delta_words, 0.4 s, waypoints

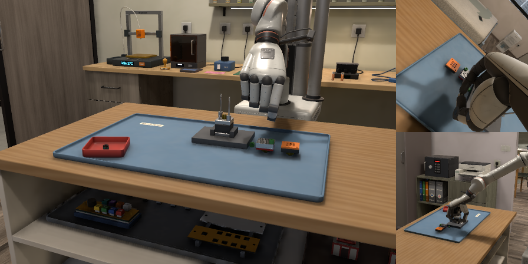R 186 253 897, 0 100 2, -20 2 -98, 0, tips 24 52 154, 26 79 156, 9 64 89, -14 61 80, -31 59 72. Base. Camera 312, 0 30 95, 100 -1 0

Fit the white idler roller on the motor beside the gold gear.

R left 34 up 71 near 4 ccw 16 tipright 1 open 1t501505498i501495498m500500500r500500500l501500500 B500500500
